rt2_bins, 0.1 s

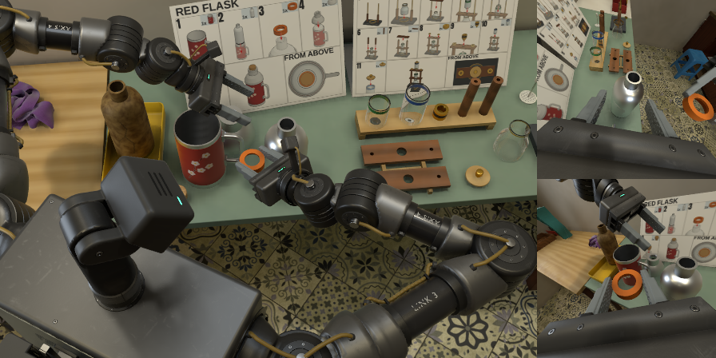R 451 7 280, 37 82 -43, 91 -41 0, 49. L 569 85 276, 31 -74 -59, -92 -39 0, 68. Base. Camera -149 -326 1320, 47 23 -85, 44 -90 0

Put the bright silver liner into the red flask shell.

0 128 128 128 128 128 128 164 130 119 127 128 128 122 98 128 128 128
